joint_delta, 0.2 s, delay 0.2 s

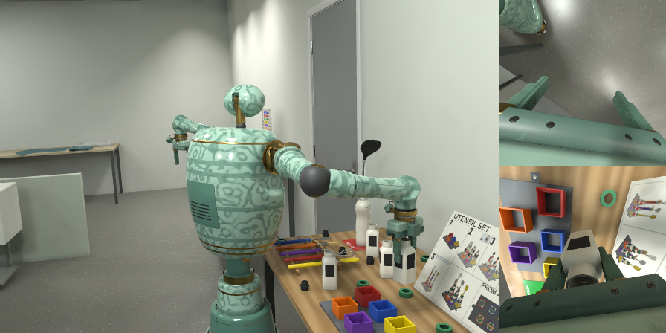R joints 99 126 -105 103 -124 95 -129, 147 -641 981, 1 0 -100, 98 -19 0, 50. L joints 96 30 74 90 40 133 11, 195 677 1146, 0 0 -100, 0 100 0, 110. Torso joints 386. Base. Camera -1054 -1354 1502, 63 76 -16, 76 -65 -5

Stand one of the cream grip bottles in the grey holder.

R521573464390512459454490 L490499504500508499503500 T505
